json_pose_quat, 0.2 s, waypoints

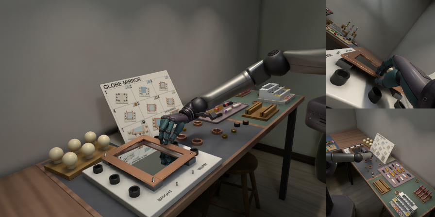R 376 521 62, -37 58 -73, -39 62 68, 11, tips 15 31 126, 24 56 126, 6 58 126, -10 43 55, -22 42 51. Base. Camera -368 701 436, 93 -22 -31, -25 -97 -6
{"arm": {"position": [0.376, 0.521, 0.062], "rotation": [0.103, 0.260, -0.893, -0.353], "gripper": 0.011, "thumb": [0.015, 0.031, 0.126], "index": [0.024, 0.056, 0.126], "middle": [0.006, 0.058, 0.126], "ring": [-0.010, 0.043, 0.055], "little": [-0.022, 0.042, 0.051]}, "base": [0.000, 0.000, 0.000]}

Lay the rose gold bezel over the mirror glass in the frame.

{"arm": {"rotation": [0.098, 0.262, -0.902, -0.330], "gripper": 0.016, "thumb": [0.015, 0.028, 0.126], "index": [0.024, 0.059, 0.126], "middle": [0.006, 0.062, 0.126], "ring": [-0.010, 0.043, 0.056], "little": [-0.021, 0.041, 0.051]}}
